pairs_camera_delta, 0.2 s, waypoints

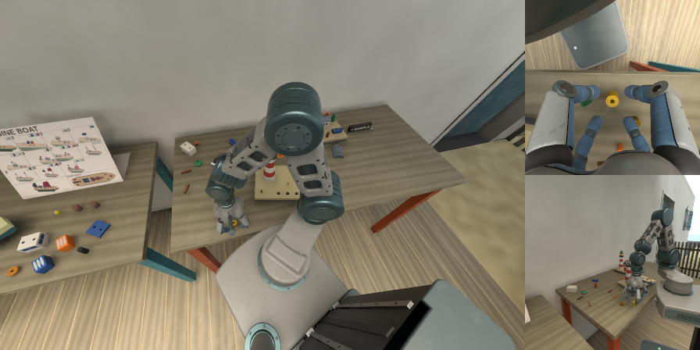R -117 177 736, 0 58 81, -86 -41 29, 63, tips 0 -41 157, 41 0 158, 0 41 157, -41 0 158. Base. Head -35 54. Camera 754, 0 -58 -81

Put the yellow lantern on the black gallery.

position x=+0 y=+9 z=+13 rotation rx=+0.0 ry=+0.0 rz=+0.0 grip=-8 thumb thumb_x=+0 thumb_y=+4 thumb_z=+0 index index_x=-5 index_y=+0 index_z=+0 middle middle_x=+0 middle_y=-4 middle_z=+0 ring ring_x=+6 ring_y=+0 ring_z=+0 | base forward=+0 left=+0 turn_left=+0.0
